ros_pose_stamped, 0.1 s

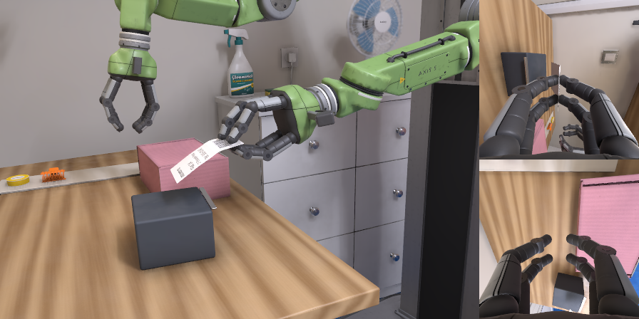R 722 -188 155, 19 -2 -98, -97 12 -19, 22, tips 18 -19 147, 18 19 147, -18 19 147, -18 -19 146. L 647 110 162, 96 -11 -24, 24 -6 97, 0, tips 18 5 146, 18 -6 146, -18 -6 146, -18 5 145. Base. Camera 959 686 310, -47 -84 -27, -86 50 -5
right_pose: {position: {x: 0.7217, y: -0.1876, z: 0.1549}, orientation: {x: -0.660, y: 0.745, z: -0.071, w: 0.064}}
right_gripper: {position: 0.0220}
right_thumb: {thumb_x: 0.0183, thumb_y: -0.0187, thumb_z: 0.1467}
right_index: {index_x: 0.0184, index_y: 0.0193, index_z: 0.1466}
right_middle: {middle_x: -0.0184, middle_y: 0.0192, middle_z: 0.1469}
right_ring: {ring_x: -0.0184, ring_y: -0.0191, ring_z: 0.1464}
left_pose: {position: {x: 0.6472, y: 0.1105, z: 0.1616}, orientation: {x: 0.598, y: 0.514, z: 0.417, w: 0.453}}
left_gripper: {position: 0.0000}
left_thumb: {thumb_x: 0.0184, thumb_y: 0.0053, thumb_z: 0.1456}
left_index: {index_x: 0.0184, index_y: -0.0061, index_z: 0.1456}
left_middle: {middle_x: -0.0184, middle_y: -0.0061, middle_z: 0.1458}
left_ring: {ring_x: -0.0184, ring_y: 0.0053, ring_z: 0.1453}
base: {forward: 0.0000, left: 0.0000, turn_left: 0.000}

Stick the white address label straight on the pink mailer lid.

right_pose: {position: {x: 0.7219, y: -0.1875, z: 0.1547}, orientation: {x: -0.660, y: 0.745, z: -0.071, w: 0.064}}
right_gripper: {position: 0.0223}
right_index: {index_x: 0.0184, index_y: 0.0198, index_z: 0.1460}
right_middle: {middle_x: -0.0184, middle_y: 0.0191, middle_z: 0.1470}
right_ring: {ring_x: -0.0184, ring_y: -0.0192, ring_z: 0.1463}
left_pose: {position: {x: 0.6478, y: 0.1105, z: 0.1625}, orientation: {x: 0.597, y: 0.513, z: 0.418, w: 0.454}}
left_thumb: {thumb_x: 0.0184, thumb_y: -0.0047, thumb_z: 0.1405}
left_index: {index_x: 0.0184, index_y: 0.0077, index_z: 0.1381}
left_middle: {middle_x: -0.0184, middle_y: 0.0077, middle_z: 0.1392}
left_ring: {ring_x: -0.0184, ring_y: -0.0069, ring_z: 0.1393}
base: {forward: -0.0001, left: 0.0001, turn_left: 0.000}
